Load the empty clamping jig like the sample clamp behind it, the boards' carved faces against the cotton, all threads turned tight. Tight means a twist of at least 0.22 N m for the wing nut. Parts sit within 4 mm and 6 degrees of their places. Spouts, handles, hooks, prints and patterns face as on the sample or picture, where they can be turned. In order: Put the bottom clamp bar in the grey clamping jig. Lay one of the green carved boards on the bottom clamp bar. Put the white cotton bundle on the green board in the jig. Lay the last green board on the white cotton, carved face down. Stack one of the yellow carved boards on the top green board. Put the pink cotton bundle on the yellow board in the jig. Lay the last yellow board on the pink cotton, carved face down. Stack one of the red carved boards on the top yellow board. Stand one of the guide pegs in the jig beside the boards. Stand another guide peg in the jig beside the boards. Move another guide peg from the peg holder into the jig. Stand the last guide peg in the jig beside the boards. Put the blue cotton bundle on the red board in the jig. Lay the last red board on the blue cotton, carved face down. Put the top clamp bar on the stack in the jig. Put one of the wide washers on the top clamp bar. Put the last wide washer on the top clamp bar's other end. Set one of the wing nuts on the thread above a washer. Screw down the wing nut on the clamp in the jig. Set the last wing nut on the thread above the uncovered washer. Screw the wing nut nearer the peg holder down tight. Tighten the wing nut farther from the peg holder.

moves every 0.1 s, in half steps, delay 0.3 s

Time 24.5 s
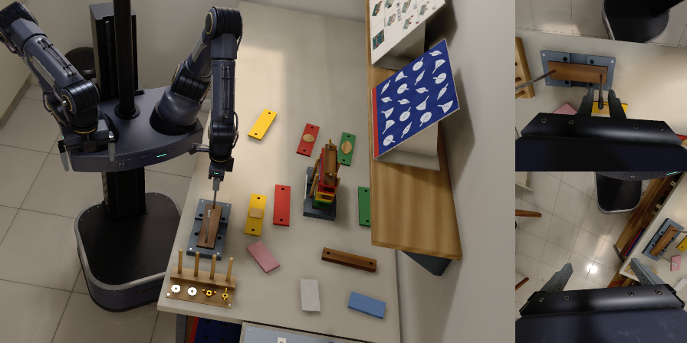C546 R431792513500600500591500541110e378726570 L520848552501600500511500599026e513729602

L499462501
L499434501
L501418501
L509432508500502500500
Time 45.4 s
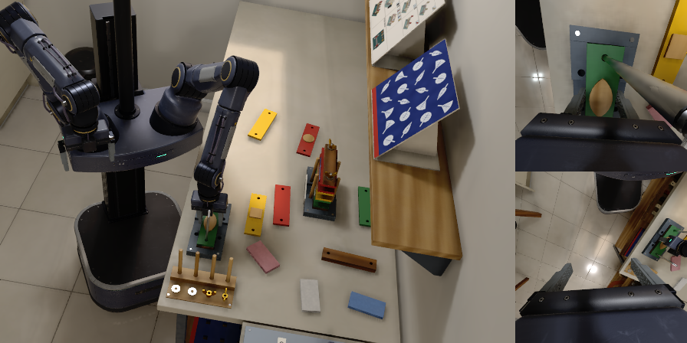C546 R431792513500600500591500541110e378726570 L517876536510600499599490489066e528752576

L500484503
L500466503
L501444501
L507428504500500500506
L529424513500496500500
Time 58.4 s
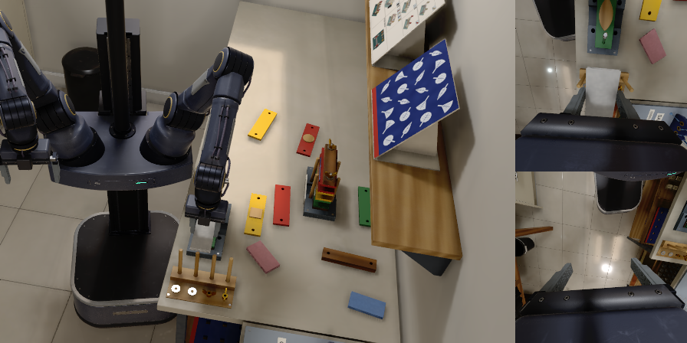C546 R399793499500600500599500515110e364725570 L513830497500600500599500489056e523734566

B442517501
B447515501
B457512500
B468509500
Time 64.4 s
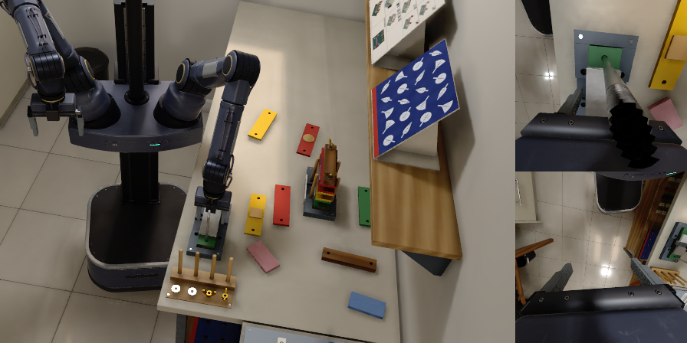C546 R405792539500600500599500515110e369725608 L517872536500600500599500489068e529750582

L551478495498500496460
L583488490498500493500
L607496487497500492500
L618498487495500490460e542516514
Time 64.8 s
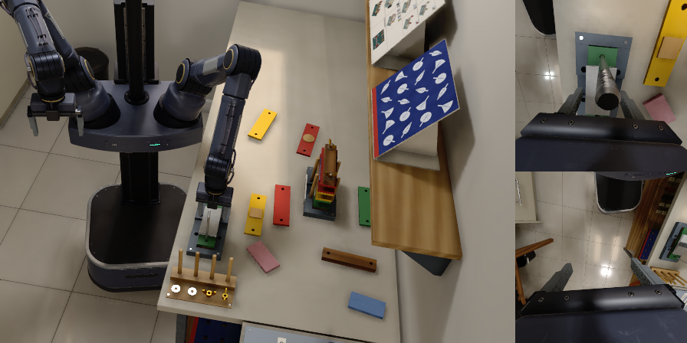C546 R404792539500600500599500515110e369725608 L520866536500600499599499489068e530747586

L620498488495500490460
L620500488495500490471
L617500486494500489500
L618500484495498487500
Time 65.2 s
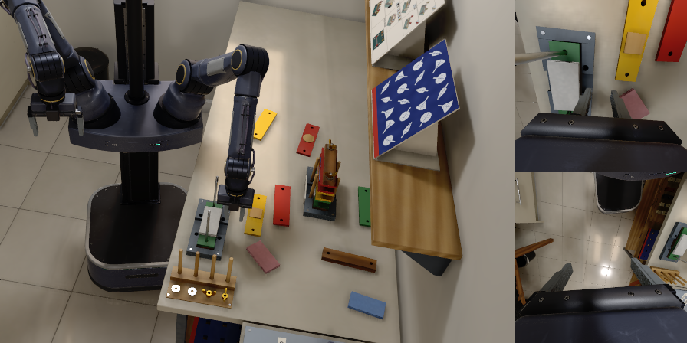C546 R405792539500600500599500515110e369725608 L542865533506600497599493489028e538750589

L620498486497498489500
L617500488495498490500
L617500488495500490500
L617500486494500489500
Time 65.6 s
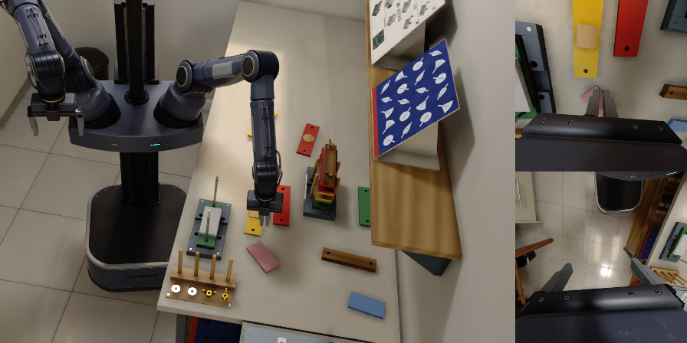C546 R405792539500600500599500515110e369725608 L567865530514599495598486490000e545756589

L617498486495498490500
L614498486495498490500
L610498490495500490500
L593500496498500493500
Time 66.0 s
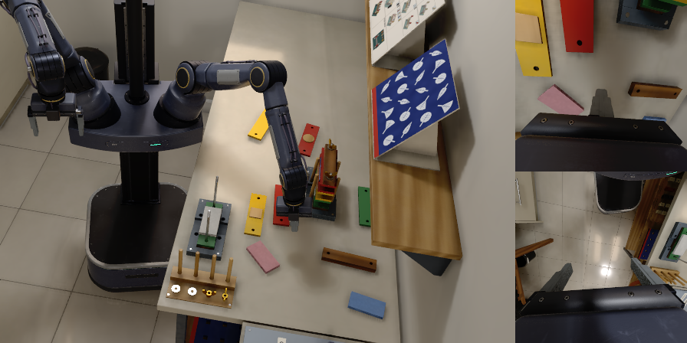C546 R405792539500600500599500515110e369725609 L592866527520598492597479491000e552765589

L585498505498500496500
L577498511
L576498524
L571498536
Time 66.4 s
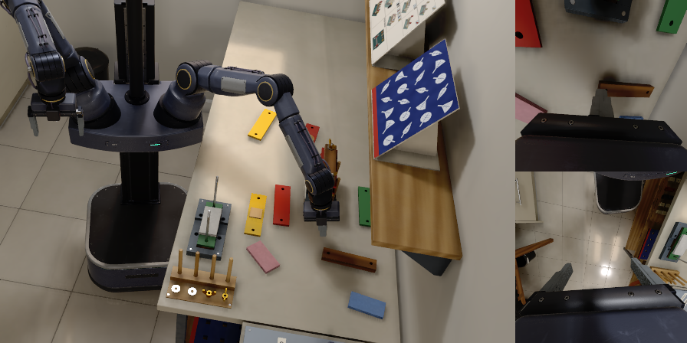C546 R405792539500600500599500515110e369725609 L614866525525596491596474492000e558777588

L565496547
L559496554
L553498560
L549498562
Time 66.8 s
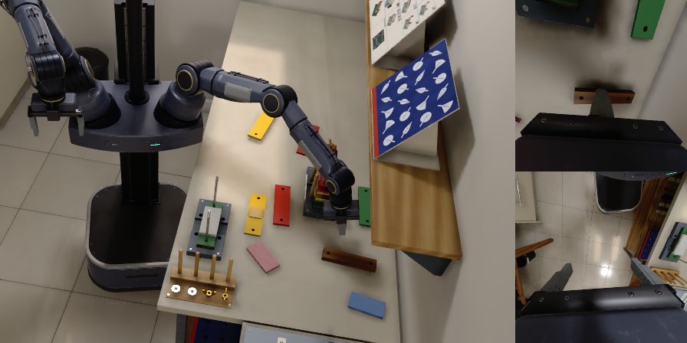C546 R405792539500600500599500515110e369725609 L629866530525596490596474492000e563786591

L549496567
L548498569
L545496569
L541498571
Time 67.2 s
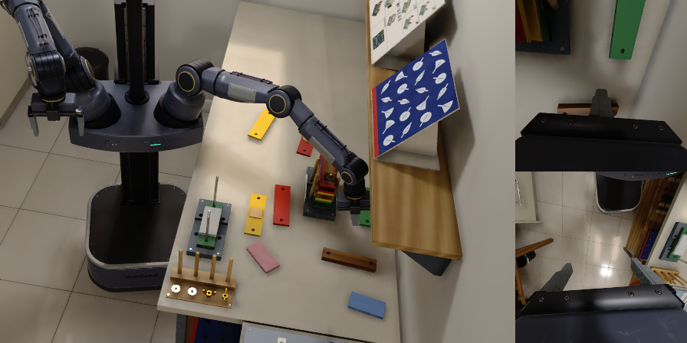C546 R405792539500600500599500515110e369725608 L641866542525596490596474492000e568788597

L537496572
L533496577
L526502575
L521514569
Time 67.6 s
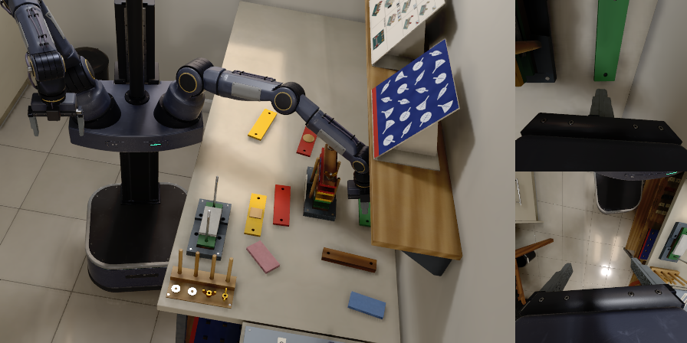C546 R405792539500600500599500515110e369725608 L650866556525596490596474492000e571790605

L516526550
L508534527
L502530510
L497514503
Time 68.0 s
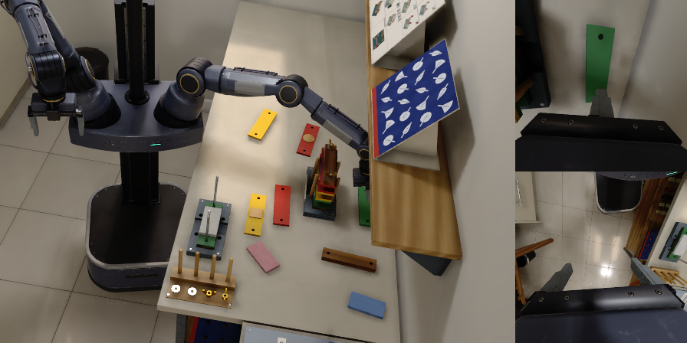C546 R405792539500600500599500515110e369725608 L656868571525596490596474492000e574790612

hold
hold
hold
hold
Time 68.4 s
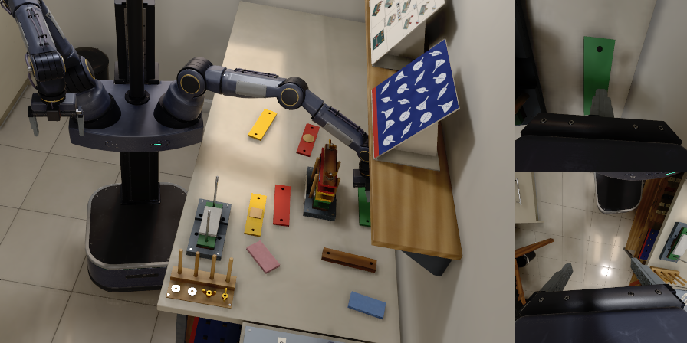C546 R405792539500600500599500515110e369725608 L656873573525596490596474492000e575792612

hold
L497496500
hold
L496494502
L496496502
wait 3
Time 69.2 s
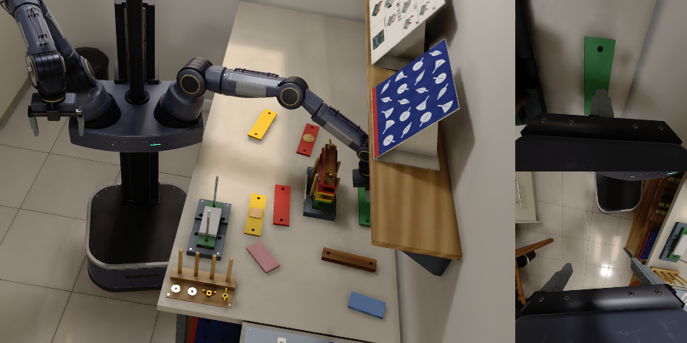C546 R405792539500600500599500515110e369725608 L656873573525596490596474492000e575791612

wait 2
L500512503
L499526504
L499534504500498500500
L499530504
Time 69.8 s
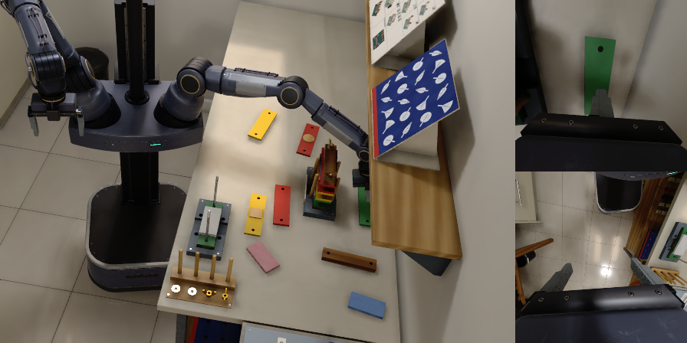C546 R405792539500600500599500515110e369725608 L656873573525596490596474492000e575792612

L499522510500500500500
L495514520501500501500
L493504540503500506500
L488506557503500511500
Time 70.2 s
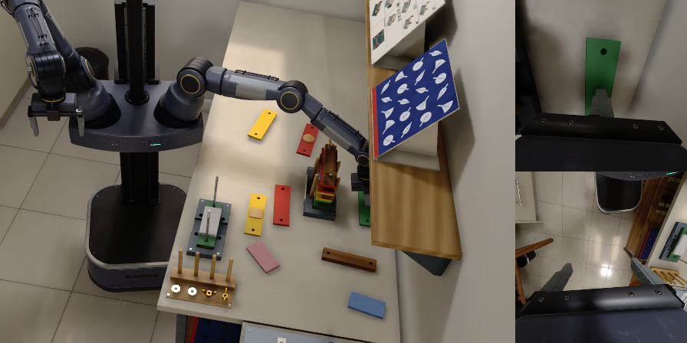C546 R405792539500600500599500515110e369725608 L656880574525596490596474492000e575797612

L487506567505500513500
L486506568506500514500
L486506571506500514500
L486506574505500515500
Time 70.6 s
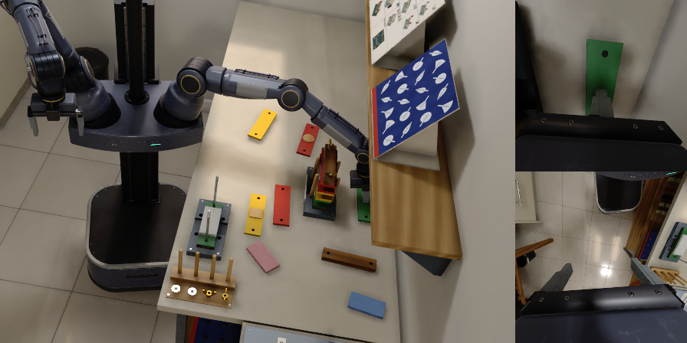C546 R405792539500600500599500515110e369725608 L655881582521597492597478492000e576795617

L484506573503500514500
L486506571505500513500
L484506573506500514500
L486506571506500514500
